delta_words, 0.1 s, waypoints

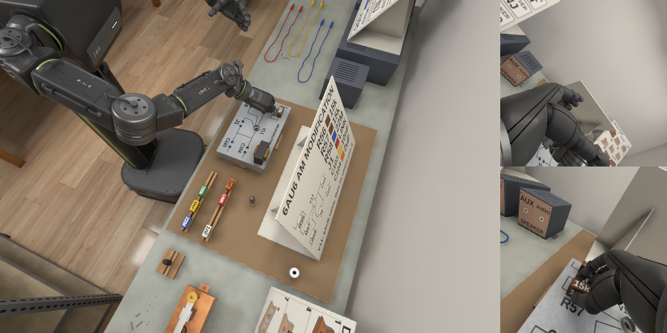R 41 748 572, 23 95 22, 91 -13 -38, 10, tips 14 26 104, 21 49 105, 1 48 105, -8 36 48, -19 35 43. L -70 492 682, -6 -12 -99, -98 -18 8, 81, tips 13 10 103, 18 -89 104, 3 -89 105, -11 -90 102, -24 -88 86. Base. Camera 820, -2 91 41, 100 2 0

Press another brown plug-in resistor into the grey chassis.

R right 1 down 14 tipaway 0 close 10t503527488i497485494m503486493r500500499l500500499 L right 2 down 1 near 1 tipaway 0 B500500500
